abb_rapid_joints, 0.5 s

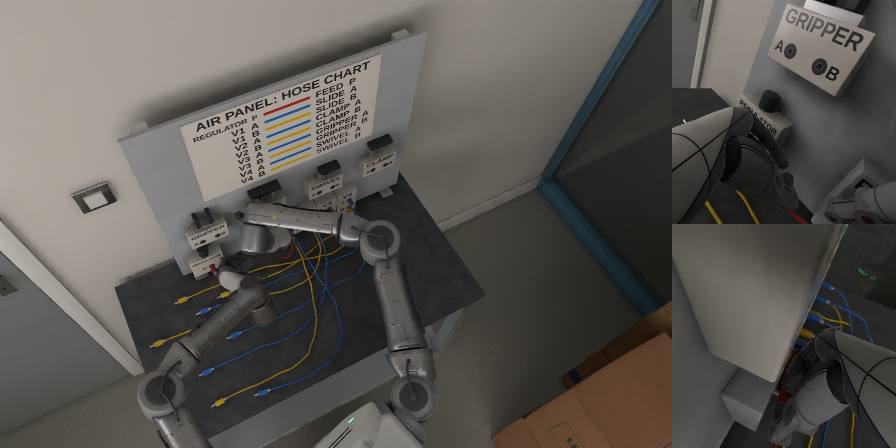R joints 90 54 -81 75 -108 99 -33, 725 -281 80, 34 12 -93, -20 -96 -19, 10, tips 17 32 122, 18 69 124, 7 47 79, -11 44 71. L joints 93 19 -80 82 -153 72 -20, 740 -180 89, 57 -65 -50, -76 -65 0, 0, tips 18 -39 123, 19 -62 124, 7 -47 80, -11 -43 71. Torso joints 527. Base. Camera 10 137 1598, 36 -35 -87, -67 -75 2
T_ROB_R: MoveAbsJ [90.4,53.7,-80.6,75.1,-107.7,99.4,-33.4], vmax, fine, tool0;
T_ROB_R: g_MoveTo 10.0;
T_ROB_R: Set_thumb [16.6,31.8,122.1];
T_ROB_R: Set_index [18.3,69.1,123.5];
T_ROB_R: Set_middle [7.1,46.8,78.9];
T_ROB_R: Set_ring [-10.8,44.0,70.8];
T_ROB_L: MoveAbsJ [93.2,18.9,-80.2,82.0,-153.2,71.5,-19.8], vmax, fine, tool0;
T_ROB_L: g_MoveTo 0.0;
T_ROB_L: Set_thumb [17.8,-39.4,122.5];
T_ROB_L: Set_index [19.0,-62.4,124.3];
T_ROB_L: Set_middle [7.0,-46.8,79.7];
T_ROB_L: Set_ring [-10.9,-43.4,71.0];
Set_torso [526.9];
Set_base [0.0,0.0,0.0];

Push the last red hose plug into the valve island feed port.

T_ROB_R: MoveAbsJ [90.3,53.8,-80.6,76.0,-107.7,99.7,-31.4], vmax, fine, tool0;
T_ROB_R: g_MoveTo 9.8;
T_ROB_R: Set_thumb [16.6,32.6,122.1];
T_ROB_R: Set_index [16.9,69.7,123.7];
T_ROB_R: Set_middle [7.1,46.9,80.0];
T_ROB_R: Set_ring [-10.9,44.0,70.2];
T_ROB_L: Set_thumb [17.6,-39.3,122.6];
T_ROB_L: Set_index [18.9,-62.5,124.0];
T_ROB_L: Set_middle [7.0,-46.9,79.3];
T_ROB_L: Set_ring [-11.0,-44.2,70.5];
